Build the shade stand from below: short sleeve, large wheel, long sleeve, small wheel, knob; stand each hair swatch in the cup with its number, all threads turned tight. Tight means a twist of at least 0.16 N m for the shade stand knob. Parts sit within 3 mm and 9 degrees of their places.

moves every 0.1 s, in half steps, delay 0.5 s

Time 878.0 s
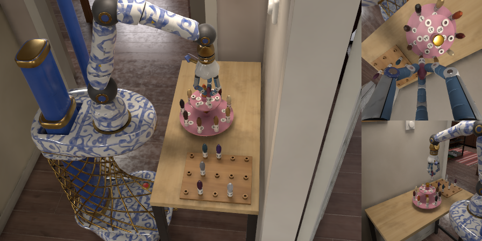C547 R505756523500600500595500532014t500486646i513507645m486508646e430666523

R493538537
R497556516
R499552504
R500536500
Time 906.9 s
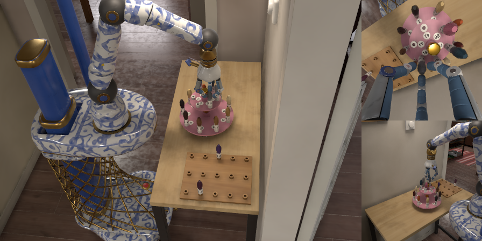C547 R507763526499600501591500542026t500479646i518510647m482511647e434668526

R512530403499504499500
R511544407499506499500
R507556418499506499500
R505570435
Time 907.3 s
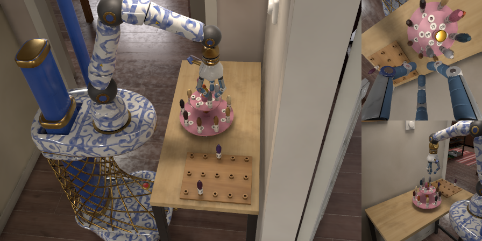C547 R509756516499600501591501540026t500479646i518510647m482511647e434668524

R502584453499504499500
R500588473499506499500
R499582489
R499566499499502499500
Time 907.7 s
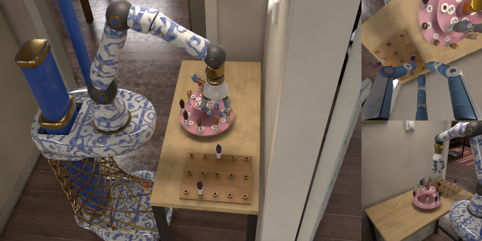C547 R512763496499600501593500537026t500479646i518510647m482511647e441671521

R499544501
R499522501
R500508500
hold
